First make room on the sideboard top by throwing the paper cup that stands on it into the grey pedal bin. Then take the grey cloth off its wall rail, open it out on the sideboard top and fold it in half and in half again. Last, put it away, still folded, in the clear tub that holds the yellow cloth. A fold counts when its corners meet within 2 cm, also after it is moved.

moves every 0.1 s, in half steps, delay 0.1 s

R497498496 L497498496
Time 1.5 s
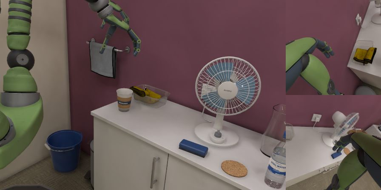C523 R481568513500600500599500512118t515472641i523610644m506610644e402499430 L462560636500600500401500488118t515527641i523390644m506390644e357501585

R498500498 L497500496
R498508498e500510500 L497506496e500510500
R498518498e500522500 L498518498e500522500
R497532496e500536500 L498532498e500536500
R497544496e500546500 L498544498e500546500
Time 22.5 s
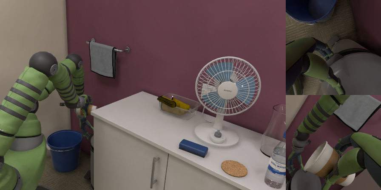C523 R429688604519585548510449586071t514497645i523583644m506581644e411584493 L430752658575558469553418478072t515502645i523414644m506416643e403608628

R505636525515518495500 L573362487500484498500m500502500
R511626532515516495500 L581368485500482498500i500503500
R513618542514514497500 L588374483500482498500i500503500
R515606554512512498500 L598382481500482500500
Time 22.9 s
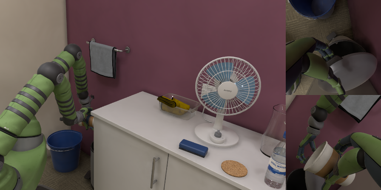C523 R430709608526581553516443580070t514497645i523582644m506581644e412601508 L441731657578558476555418482071t515502645i523416644m506417643e405593615

R519596563510512498500 L608392477500482500500i500502500m500501501
R524586575510510498500 L615404476500480500500
R529576582508508498500 L619416475500482498500
R531570588508506498500 L592440483500486498500
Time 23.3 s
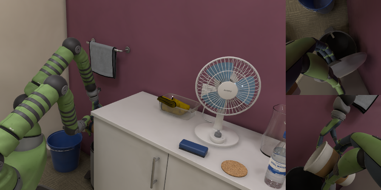C523 R434724619530578555520438576070t514497645i523582644m506581644e412618518 L457715654580558484557419488071t515502645i523416644m506415645e408584602

R531564590505506497500 L557464490m500502499
R529558590505506497500 L523484495m500503499
R527552590
R525544591504502499500 Li499501500
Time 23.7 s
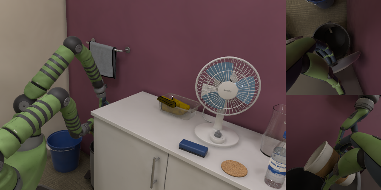C523 R439734633533576556522436574070t514497645i523582644m506581644e411636524 L467710653581558487557418491071t515502645i523417644m506415644e410583599

R523540589t501510501
R522536587 Lm500503499
R520532584502500500500
R515520560 Lm500503499
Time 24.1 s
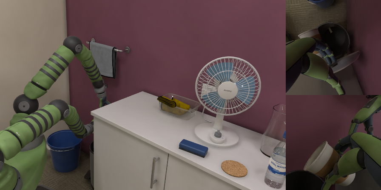C523 R443741647533575557523435573071t515496644i523583644m506581645e408654527 L467709652581558487557418491070t515502645i523417644m506416644e410583599

hold
Li501500500m500503500
hold
R500498500 Li501499500
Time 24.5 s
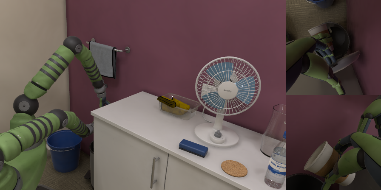C523 R444743653533575557522435573070t515497644i523583644m506581645e407660528 L467709652581558487557418491070t515502645i523418644m506416643e410583599

Li500499500
hold
Rt501508502i500492499m500497499
Rt500502501i500497500m500499500
Rt500499500i500501500m500501500
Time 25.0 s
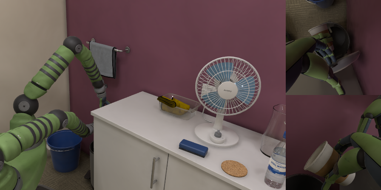C523 R444744653533575557522435573071t515497645i523583644m506581644e407661528 L467710653581558487557418491070t515502645i523417644m506417644e410583599

Rt500499500i500501500m500501500
Rt500499500i500502500m500502500
Rt500499500i500502500m500502500
Rt500496499i500506500m500507500
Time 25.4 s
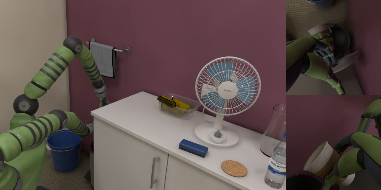C523 R444743653533575557522435573076t515493644i523586644m506584645e407661528 L467710653581558487557418491070t515502645i523417644m506417644e410583599

Rt500491501i500512499m500513499
Rt501489499i500514499m500515499
Ri500509500
Ri500503500
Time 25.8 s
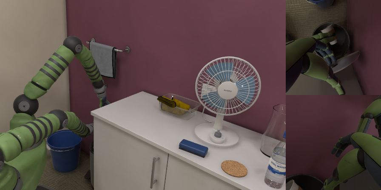C523 R444744653533575557522435573100t515484644i523599644m506598644e407661528 L467710653581558487557418491070t515502645i523417644m506417644e410583599

Rt500499499m500502500
hold
hold
hold
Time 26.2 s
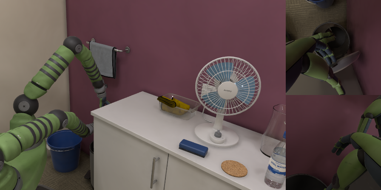C523 R444744653533575557522435573104t515482643i523600644m506601644e407661528 L467709653581558487557418491070t515502645i523417644m506417644e410583599

hold
hold
hold
Lm501502500
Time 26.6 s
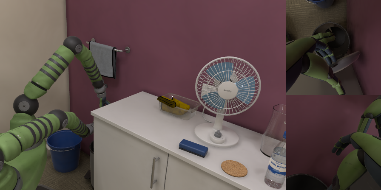C523 R444744653533575557522435573104t515481643i523600644m506601644e407661528 L467710653581558487557418491070t515502645i523417644m506417644e410583599

Rm501501499
R500496500
hold
Lm500502500
Rm499500500
Lm499502500
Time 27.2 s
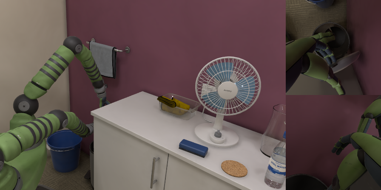C523 R444743653534575557522435573104t515481643i523600644m506601643e407661528 L467709653581558487557418491070t515502645i523417644m506417644e410583599

R500496498
Rm499499500 Lm499501500
R498494492t500504500i500497500m500496500
R493488467t500504501i500498500m500499501
R486478433t500509502i499494501m500497501
R478468404t500501503i500495500m500495500
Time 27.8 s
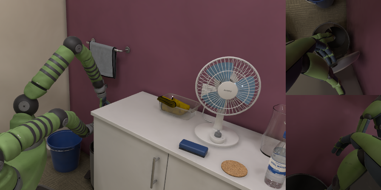C523 R444743649534575557522435573096t515486644i523597644m507598644e408655527 L467709653581558487557418491070t515502645i523417644m506417644e410583599

R472456387t500502500i500495500
R468446378t500502498i500496500m499495500 L494500499
R461442382t500504498i500496500 L478508503500504500500
R461434390i500495500m500495500 L453522508500508500500m501501499
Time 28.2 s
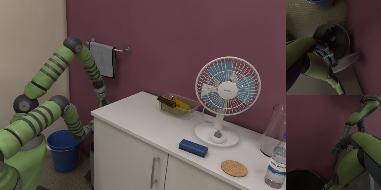C523 R439736632534575557522434572089t515487644i523591644m506591644e411635524 L466710653581558487557418491070t515502645i523417644m506416644e410583599

R461430400t500505499i500496500m500496500 L415548516500512500500
R462426408t500503500i500495500m500495500 L388572521500516500500e474536569
R468420417t500504500m500496500 L376596522500520500500e476554583
R474414426t500504501i500495500m500495500 L377614520500522500500e480572592
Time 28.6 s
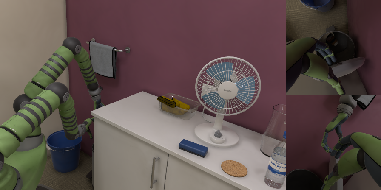C523 R434725618533575557522434572078t515492643i523585644m506585644e411618518 L452720655579558481556418487070t515502645i523417644m507417643e406587608

R483408436t500505501 L385628516500522500500m499500500e482588598
R491402447t500505501i500495500m500495500 L394636512502522500500e484600597
R499396457t500505501 L408636509502520500500m500499501
R505390466t500505501i500495500m500495500 L424634506502518500500
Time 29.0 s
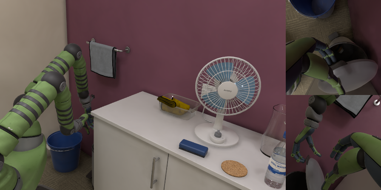C523 R432710609533575557522435572066t515499645i523580644m506580644e411603511 L435740657577557471554418480070t515502645i523417644m506417643e404601623

R508386472t499505501 L444624504500512500500
R511384475t499505501i500495500m500495500 L460612502500508500500
R512382477t500504501 L474596501
R514384477t500504500i500496500m500496500 L482582502
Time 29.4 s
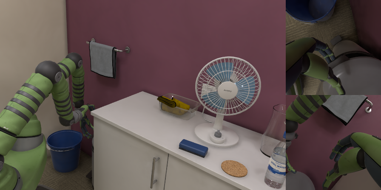C523 R434693605533575557522435572055t515504646i523574644m506574644e409589500 L428759658575557467552418477071t515502645i523416644m506416644e402617633

R514384477t500503500 L486566501
R514384477t500504500i500496500m500496500 L486552503
R514384481500502502500t500505501 L488538502
R516388488504502507500t500505501i500497500m500497500 L482530504
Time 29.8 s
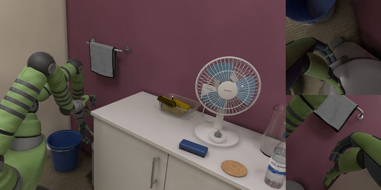C523 R436675602533575557523435572046t515509646i523570644m506570644e407578488 L426768658575557467552418477071t515502645i523416644m506416644e401625637

R524398507510504520500t500501500m500499500 L469522507
R533410530518506535500t500504500i500496499m500498499 L449506511
R542420555522510548500t500501500i500499500m500498500 L434468516
R546428574529512559500t500501500i500498500m500499500 L424424516t500499500i500501500m500501499
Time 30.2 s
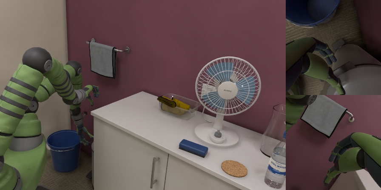C523 R440661605524575561534434567039t515513647i523567644m506568643e410575481 L420770660575557467553418477071t515502645i523416644m506416644e398627639

R551432585532512565500t500505500i500496499m500497499 L427382513501500496500
R552434593533512569500t500502500i500499500m500499500 L434356508504496491500t500497501i500503500m500503500
R555434599533512569500t500502500i500498500m500499500 L435344503507492484500t500497501m500501500e431376461
R554434603535512568500t500506501i500497500m500497500 L431340500512488477500t500493502i499505500m500503500e415376456
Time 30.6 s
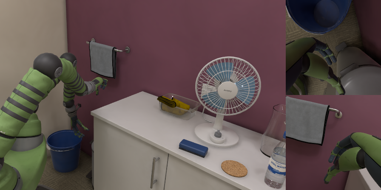C523 R447650620502569572561442554035t515516647i523565644m506566643e420581483 L409751662577555469550417476066t515499645i523419644m506418644e389611635

R556436609535512568500t500501500i500501500m500499500 L431340502514488470500t500496500i500504500m500505500
R555436615537512568500 L432338506520488467500t500499500i500502500m500501500
R556436619539512567500 L439338511526488466500t500494501i500505499m500503500
R552438622540510565500 L446340515531490465500t500496500i500505500m500504500
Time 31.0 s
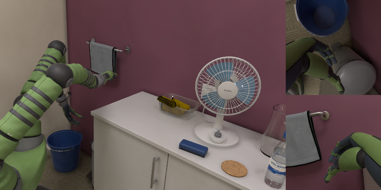C523 R454640639485552584582460540033t515517647i523565644m506565643e427594492 L399726663587545480539412471057t515495646i523423644m506421643e375592627

R551444616539510559500 L459350521536492466500i500505500
R546450611538510553500 L468362523537494470500t499497499i500503500m500505500
R535460591531508542500 L478364529539498471500t499495500i500505500m500505500
R521474559522506526500 L483358536545500470500m500505500
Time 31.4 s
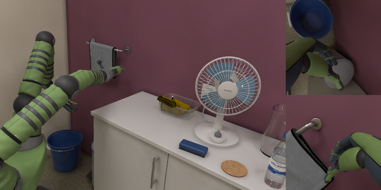C523 R462630657476529593593480530034t515517647i523566644m506565643e427611506 L394703668594533491525414456044t515488646i523429644m506428643e364580616

L489348545553504470500t500497500i500504500m500505500
L497342554559506471500i500501500m499500500
L506340560564510474500t500493501i500503500m500501500
L516342566569512477500t500499500i500501500m500501500
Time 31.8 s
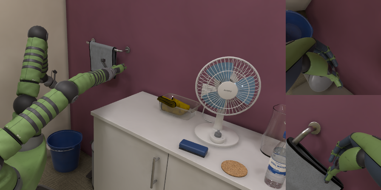C523 R463629661476523594595484528034t515517647i523566644m506565643e426616509 L394679676598520496512428431037t515483647i523433644m506431643e359573607

R498496498 L523344571572516481500t500498500i500501500m500501500
L530346575572516483500t500502499m500503500
L537350580575518486500t500501500i500501500
L544352583575520488500
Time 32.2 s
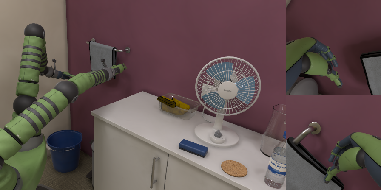C523 R463628661477523595595484527034t515517647i523566644m506565643e425616510 L398655688599513493499459409033t515483647i523434644m506434643e358571604

L549356586576520492500
L553358587576520492500
L548378574566518494500
L533418548544512495500
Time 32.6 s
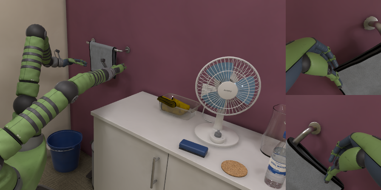C523 R463628661477523595595484527034t515517647i523566644m506565643e425616510 L406633701598514487487498401034t515483647i523435644m506435643e360573607

L515456523524504497500
hold
hold
hold
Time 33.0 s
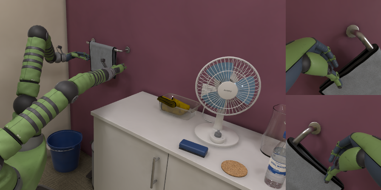C523 R463628661477523595595484527034t515517647i523566644m506565643e425616510 L408628704598514487485508401034t515483647i523435644m506435643e360573608

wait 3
R497498496
hold
hold
R497498496
hold
hold
R482502510 L515506485
R468508521 L533516471
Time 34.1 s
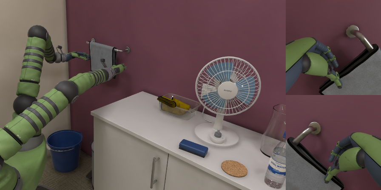C523 R463628661477523595595484527034t515517647i523566644m506565643e425616510 L408628704598514487486508401034t515483647i523435644m506435643e360573608

R455518530 L545526462
R457526529t500502500i500498500m500498500 L545536462t500498500i500502500m500502500
R466544522i500499500m500499500 L535550470t500497500i500501500m500501500
R478560513t500508501i500496499m500498500 L522566479t500492501i500504499m500502500
